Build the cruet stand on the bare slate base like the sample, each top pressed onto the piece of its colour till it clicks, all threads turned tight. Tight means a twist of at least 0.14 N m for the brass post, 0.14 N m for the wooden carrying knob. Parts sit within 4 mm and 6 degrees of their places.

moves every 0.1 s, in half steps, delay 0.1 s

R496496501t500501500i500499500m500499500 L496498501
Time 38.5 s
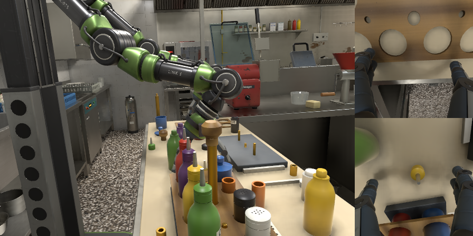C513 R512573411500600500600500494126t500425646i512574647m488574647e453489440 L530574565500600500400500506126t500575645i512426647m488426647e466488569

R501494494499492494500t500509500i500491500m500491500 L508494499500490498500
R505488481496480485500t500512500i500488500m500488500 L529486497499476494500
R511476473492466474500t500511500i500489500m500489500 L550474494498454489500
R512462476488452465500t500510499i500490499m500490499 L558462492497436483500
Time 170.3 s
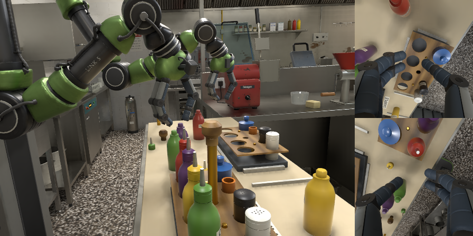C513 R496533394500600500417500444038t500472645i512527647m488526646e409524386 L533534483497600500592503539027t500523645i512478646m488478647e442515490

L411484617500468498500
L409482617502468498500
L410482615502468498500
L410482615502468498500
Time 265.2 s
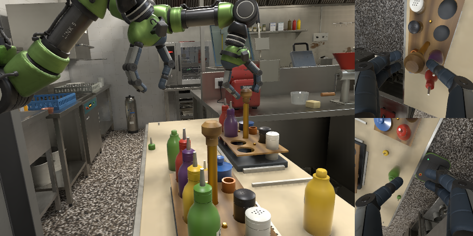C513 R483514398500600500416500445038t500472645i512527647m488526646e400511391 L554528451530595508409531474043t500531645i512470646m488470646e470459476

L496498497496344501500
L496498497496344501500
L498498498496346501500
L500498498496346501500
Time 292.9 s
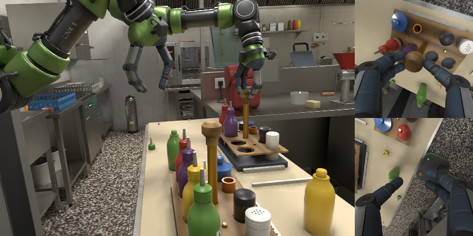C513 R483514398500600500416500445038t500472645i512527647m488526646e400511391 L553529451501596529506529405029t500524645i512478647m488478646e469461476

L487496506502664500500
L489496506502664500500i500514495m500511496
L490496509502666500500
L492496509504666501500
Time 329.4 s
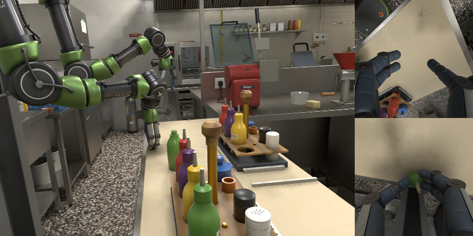C513 R472576473500600500537500407014t500486642i512517646m488518646e412510402 L489533542500600500561500579047t500533646i512469647m488469646e402510505

R498466498
R502444490500502500500t500532481
R508422479500506500500
R517410456500514500500
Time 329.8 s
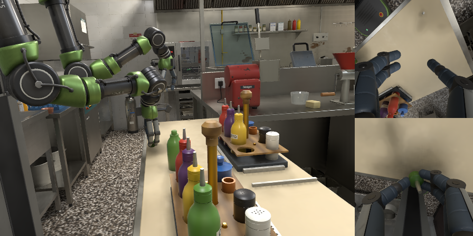C513 R472570473500600500536500407014t500486642i512517646m488517646e412510401 L489533542500600500561500579047t500533646i512469647m488469646e402510505

R529406436500520500500
R537412415498524500500
R542416406498528500500
R546422398498530500500
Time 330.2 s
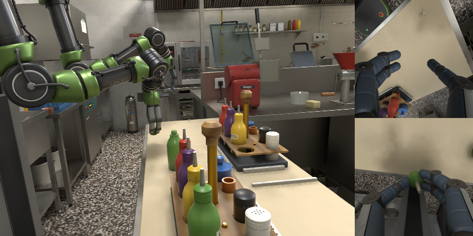C513 R478554461500600500524500403014t500486643i512517646m488517646e410511398 L489533542500600500561500579047t500533646i512469647m488469646e402510505

R548426397498532502500i500468483m500468483
R548430395496532501500
R548432395494532499500
R548440395492532499500
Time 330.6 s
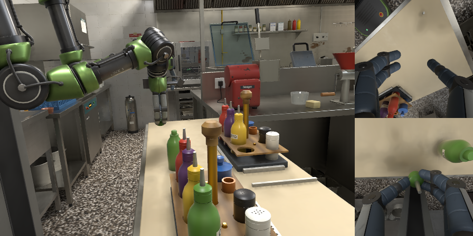C513 R486543445500600499507499400014t500486643i512517646m488517646e411511396 L489533542500600500561500579047t500533646i512469647m488469646e402510505

R545450400490530500500
R538476417488526500500
R529504436490520500500
R517528460492512499500
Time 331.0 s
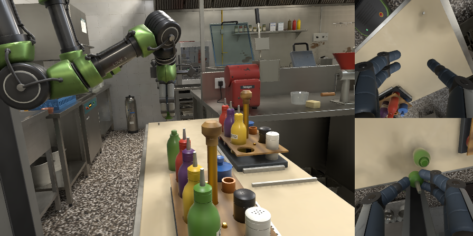C513 R493538431499600494492494400014t500486643i512517646m488517646e413510395 L489533542500600500561500579047t500533646i512469647m488469646e402510505

R508542479
R501534492
R499520496t500531482
hold
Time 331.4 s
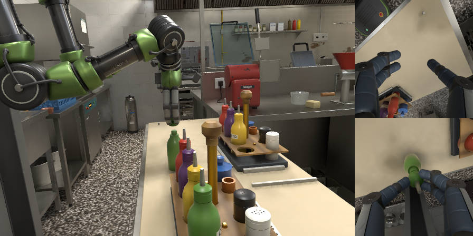C513 R494543428499600492490492401014t500486643i512517646m488517646e412510394 L489533542500600500561500579047t500533646i512469647m488469646e402510505

hold
R498500500
hold
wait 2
R498510500
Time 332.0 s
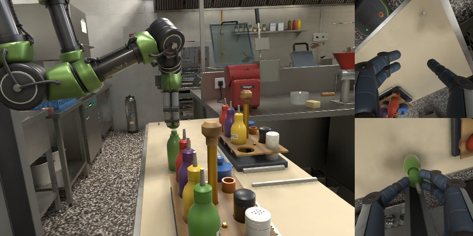C513 R494544428499600492489492401014t500486643i512517646m488517646e412510394 L489533542500600500561500579047t500533646i512469647m488469646e402510505

R500522502
R500530502496500501500
R499534504491500503500
R500534502
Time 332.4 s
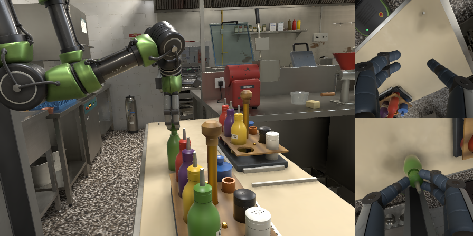C513 R494547429499600491490491401014t500486643i512517646m488517646e412510394 L489533542500600500561500579047t500533646i512469647m488469646e402510505

R498534502
R498534500
R496542499498500500500t500533479i500469485m500470485
R498540498
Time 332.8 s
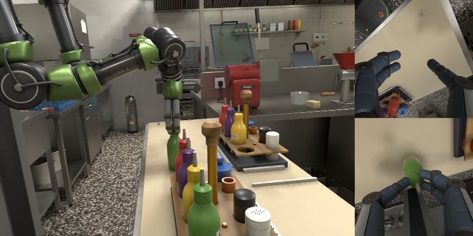C513 R494550429499599488489488401014t500487642i512517646m488518645e412510395 L488533542500600500561500579047t500533646i512469647m488469646e402510505

R498536498
R499518496
R497498495
R497482495
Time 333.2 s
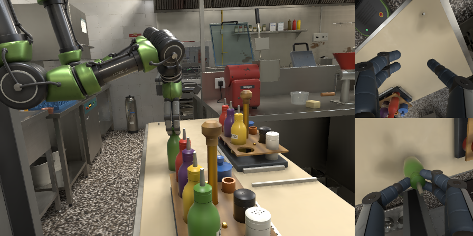C513 R494550429500599487489487401013t500488641i512518646m488519645e412510395 L488533542500600500561500579047t500533646i512469647m488469646e402510505

R499470496
R499460496
R496454497
R494466499 L494498499
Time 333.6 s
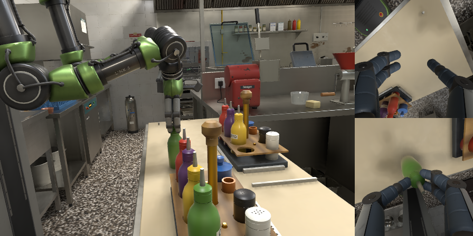C513 R495547429499599488490487401013t500488641i512518647m488519646e413510395 L489533542500600500561500579047t500533646i512469647m488469646e402511505

R494478501
hold
R500494500
hold
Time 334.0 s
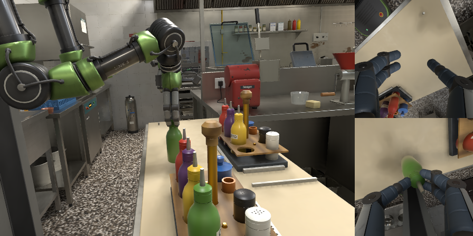C513 R494543429499599488489488401014t500488641i512518647m488519646e413510395 L489533542500600500561500579047t500533646i512469647m488469646e402510505

hold
hold
R498480500
R502462498502502500500
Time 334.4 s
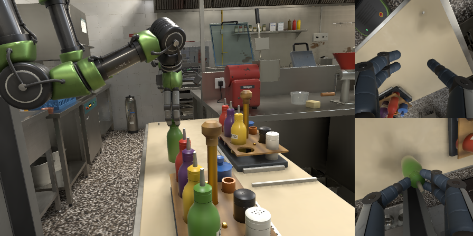C513 R495543429499599488489488401014t500488641i512518647m488519646e414510395 L489533542500600500561500579047t500533646i512469647m488469646e402510505

R521440493508508499500
R544428489512514498500
R576428482515522496500t500530481i500467482
R601436476515530496500
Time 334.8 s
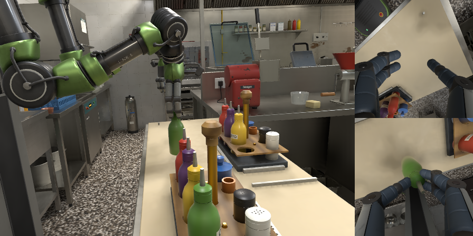C513 R499535428499600492485492401014t500488641i512518647m488519646e420509396 L489533542500600500561500579047t500533646i512469647m488469646e402510505

R620448474511536496500
R628458473507538497500
R632466474500540498500
R632470478494540501500
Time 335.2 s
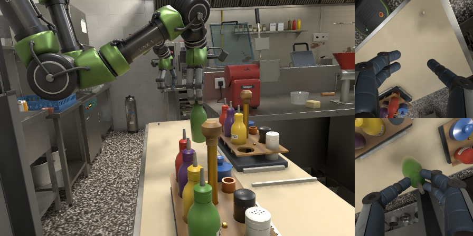C513 R518527425499600498467498406014t500488641i512518647m488519646e436504397 L489533541500600500561500579047t500533646i512469647m488469646e402510505

R630480485485538506500
R625490495478536509500
R606514512478528510500
R583536526480522511500
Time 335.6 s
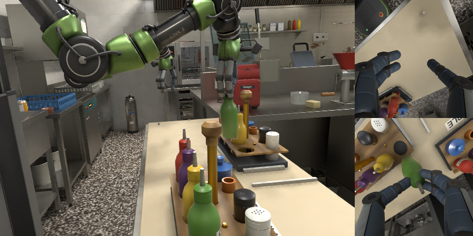C513 R540525423493599490447487416014t500488641i512518647m488519646e453494400 L489533541500600500561500579047t500533646i512469647m488469646e401510505

R550552527485514508500
R525554518
R507540509
R500522502
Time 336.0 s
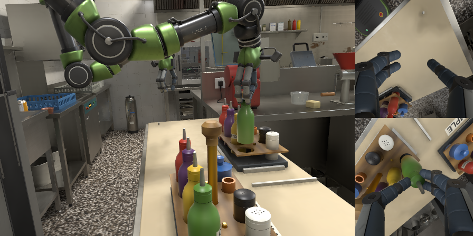C513 R547532426488598484442480421013t500488641i512518647m488519646e459489403 L489533542500600500561500579047t500533646i512469647m488469646e401511505

hold
hold
hold
hold
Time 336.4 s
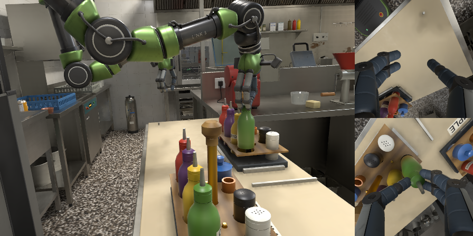C513 R547534426489598484442480421013t500488641i512518647m488519646e459489404 L489533541500600500561500579047t500533646i512469647m488469646e401510505

hold
R496498499
R494506499
R494516499
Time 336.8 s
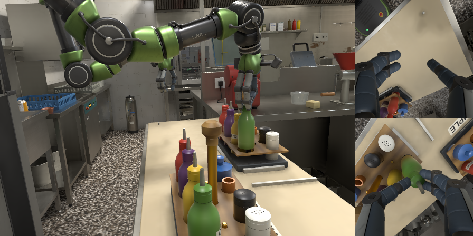C513 R547535426489598484442480421013t500488641i512518647m488519646e459489404 L489533542500600500561500579047t500533646i512469647m488469646e401510505

R496524499
R496528499
R498534498
R498540498
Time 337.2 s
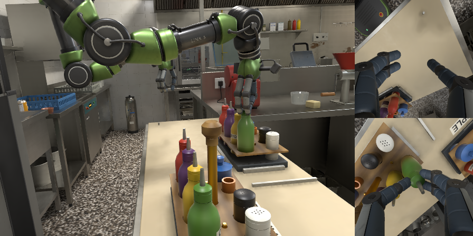C513 R547539426489598484442480421013t500488641i512518647m488519646e458490403 L489533542500600500561500579047t500533646i512469647m488469646e401510505

R498536498
R496530499
R496518499
hold
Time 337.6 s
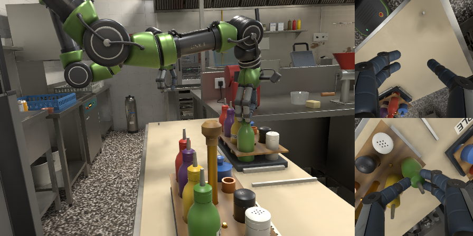C513 R547545426488598484442480421013t500488641i512518647m488519646e458490403 L489533542500600500561500579047t500533646i512469647m488469646e401510505

hold
hold
R498502500t500523488i500474488m500475490
Rt500508497i500491497m500491498
Rt500499500i500501500m500501500
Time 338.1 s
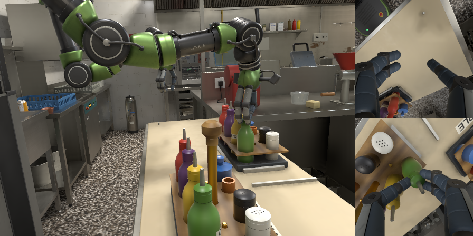C513 R547545426489598484442480421016t500487641i512520647m488521647e458490403 L489533542500600500561500579047t500533646i512469647m488469646e401510505

Rt500498500i500502500m500502500
Rt500497500i500503500m500502500
Rm500502500
Rt500498500
Rm500501499
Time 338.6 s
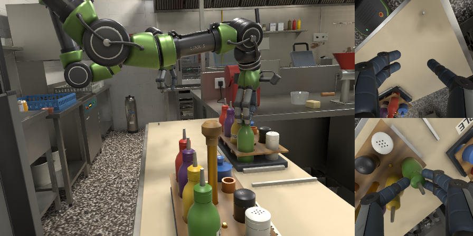C513 R547545426489598484442480421021t500484642i512523647m488523647e458490403 L489533542500600500561500579047t500533646i512469647m488469646e401511505

R496494497t500496500i500505499m500503499
R496482497t500490502i500508499m500505500
R498464498t500491503i500505499m500503500
R498442500t500485503i500509500m500509500
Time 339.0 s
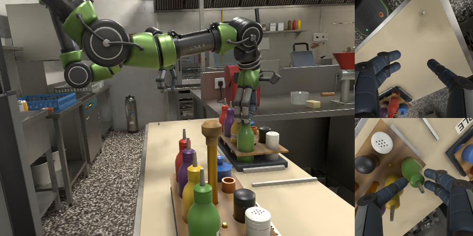C513 R547543426489598484442480421034t500477643i512528646m488527646e458490403 L489533542500600500561500579047t500533646i512469647m488469646e401510505

R498424498t500492502i500503500m500505500
R495412493502502498500t500486501i500511500m500512500
R491412480503506496500t500495500i500503500m500504500
R482426452507512493500t500489500i500510500m500510500
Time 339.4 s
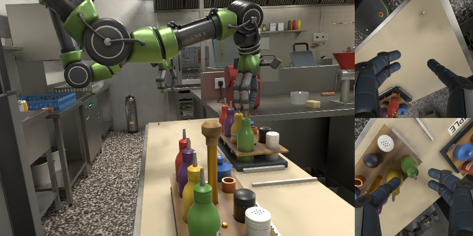C513 R547531425490598484441481421055t500464645i512536646m488536646e459489403 L489533542500600500561500579047t500533646i512469647m488469646e401510505

R471448420510522489500
R462472390512530488500
R455490371514534486500
R450504362512536488500
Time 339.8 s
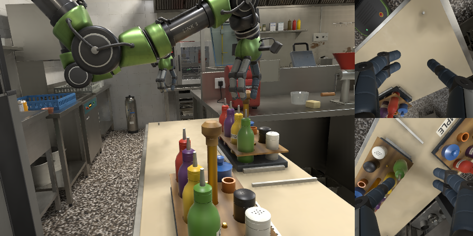C513 R541525408495600493428492431068t500457645i512542646m488542646e451496396 L489533542500600500561500579047t500533646i512469647m488469646e401510505

R451512360510538489500
R451516360507538493500
R450518362505538495500
R454520366503538496500
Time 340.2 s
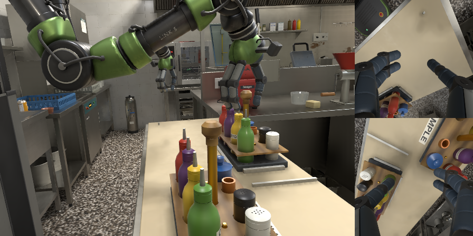C513 R535527389498600498417497445069t500457645i512542646m488542646e441502387 L489533541500600500561500579047t500533646i512469647m488469646e401510505

R454520377502534498500
R461520396500530498500
R466518415500524498500
R471518432500520498500
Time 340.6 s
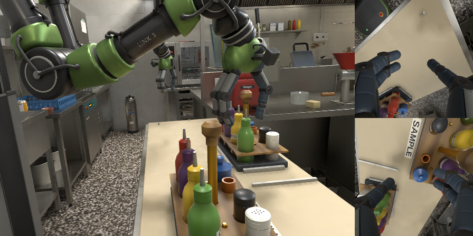C513 R529530371499600499408499460069t500457645i512542646m488542646e434504383 L489533541500600500561500579047t500533646i512469647m488469646e402510505

R475516445500516498500
R482514462
Ri500509501
Ri500514501
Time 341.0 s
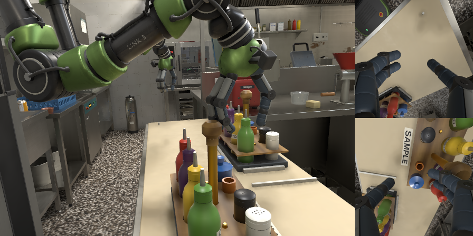C513 R527531366500600499406499466063t500457645i512531646m488542646e433505382 L489533542500600500561500579047t500533646i512469647m488469646e401510505

R488514486i500518501
Ri500521501
Ri500524500
Ri500527500
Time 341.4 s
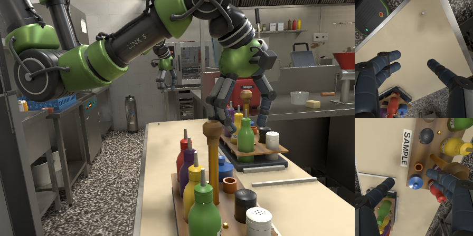C513 R527531365499600498406499467062t500457645i512529646m488542646e433505382 L489533542500600500561500579047t500533646i512469647m488469646e401510505

Ri500530500
Ri500532499m500502500
Ri500535498
Ri500536497
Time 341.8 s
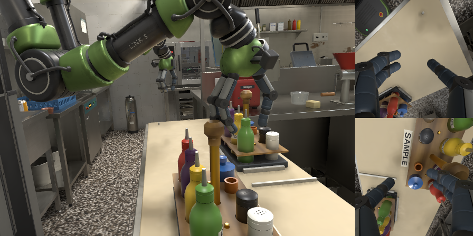C513 R528531365499600498406499467063t500457645i512531647m488542646e433505381 L489533542500600500561500579047t500533646i512469647m488469646e401511505

Ri500538497m500502501
Ri500539496m500500501
Ri500539494
Ri500538494m500499500
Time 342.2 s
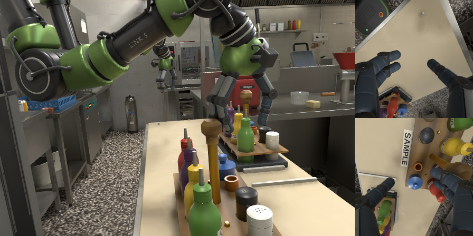C513 R528530365499600498406498467069t500457645i512542647m488543647e433505381 L489533542500600500561500579047t500533646i512469647m488469646e401510505

Ri500535493
hold
Ri500521494
Ri500513496
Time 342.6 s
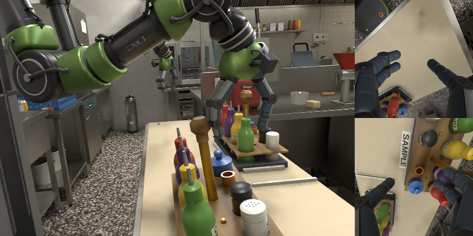C513 R527532363499600499406498466077t500457645i512559646m488543647e432505381 L489533541500600500561500579047t500533646i512469647m488469646e401511504

Ri500509497
R495500507502502498500i500505498
R501500508i500503499
R505500509i500501500
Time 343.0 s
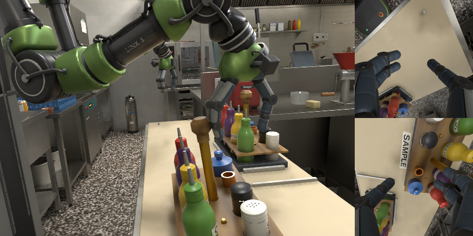C513 R527533362499600500406499465076t500457645i512555646m488543647e432505381 L489533541500600500561500579047t500533646i512469647m488469646e401511504

R507500509i500501500
R509500510i500499500
R508498512i500499500
R508496512i500499499m500505499
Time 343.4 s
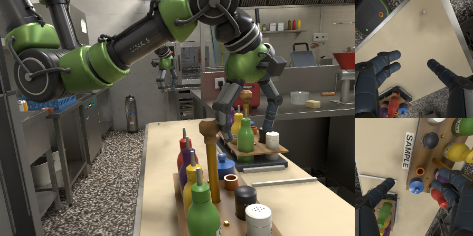C513 R530533363500600500406500465069t500457645i512548647m488538647e434504380 L489533541500600500561500579047t500533646i512469647m488469646e401511505

R508496512i500500499m500507499
R510496512i500501499m500508499
R511496508m500509500
R511496506m500508500
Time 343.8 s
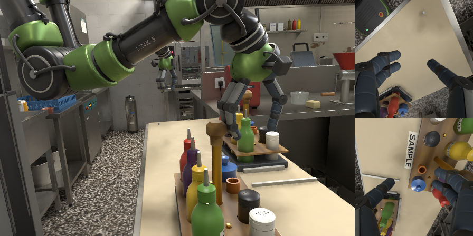C513 R532533364500600500406500466071t500457645i512545646m488544646e436503380 L489533541500600500561500579047t500533646i512469647m488469646e401511505

R515498505
R518498503i500500501m500502500
R520500501i500497501m500498500
R518500501m500496500
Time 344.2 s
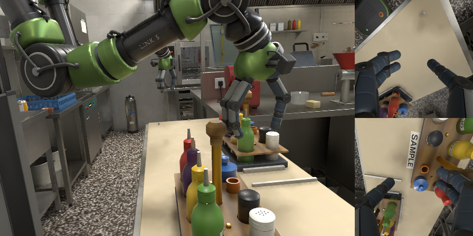C513 R535533364500600500406500467073t500457645i512546646m488547646e439502380 L489533541500600500561500579047t500533646i512469647m488469646e402510505

R518498503i500497500
R516498503
R516496503
R518494503
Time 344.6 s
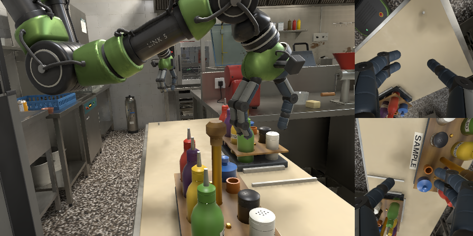C513 R538533364500600500406500467070t500457645i512543647m488543646e441501380 L489533541500600500561500579047t500533646i512469647m488469646e401510505

R524490504
R528482503
R530470503
R532458501
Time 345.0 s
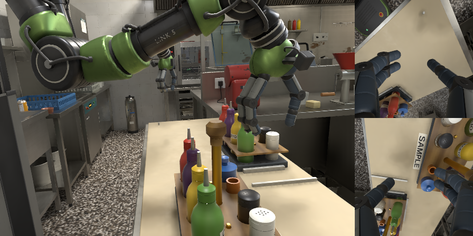C513 R542531365500600500406500467070t500457645i512543646m488543646e445499379 L489533541500600500561500579047t500533646i512469647m488469646e402510505

R534444502
R532440501
R530440503
R520456501
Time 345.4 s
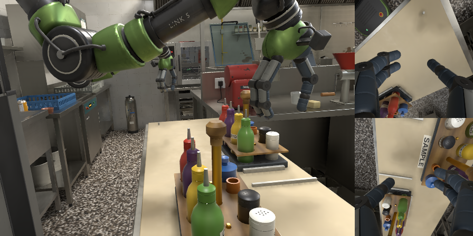C513 R548522365500600500406500467070t500457645i512543646m488543646e452494378 L489533541500600500561500579047t500533646i512469647m488469646e401510505

R512472502
hold
hold
hold
